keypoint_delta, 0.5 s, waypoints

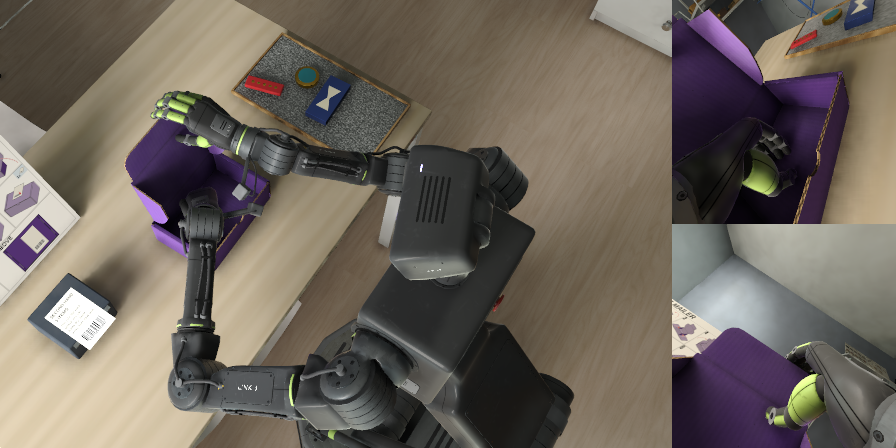R -273 1287 803, -82 49 30, -46 -87 17, 61, tips 15 9 124, 21 85 125, 4 85 125, -13 85 121, -27 87 109. L -204 1509 705, 3 100 -1, 29 -2 -96, 21, tips 15 -29 124, 21 -65 125, 5 -65 125, -13 -65 122, -27 -68 109. Base. Camera 2306, 4 91 42, 100 -4 0

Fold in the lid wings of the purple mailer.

R489534510484479506499481500t500500500i500498501m500500500r500500500l500500500 L500508500505498491502500500t500500500i500500500m499494503r500500500l500501500 B500500500
